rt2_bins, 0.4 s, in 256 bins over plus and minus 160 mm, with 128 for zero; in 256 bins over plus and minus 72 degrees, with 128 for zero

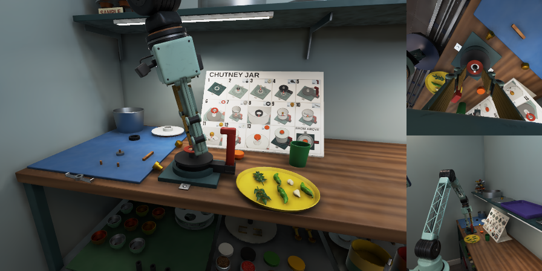R 723 -218 90, -16 -20 -97, 79 -61 0, 50. Camera 416 180 266, 55 -78 -30, -81 -58 1

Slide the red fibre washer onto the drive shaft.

0 128 127 122 128 128 128 190
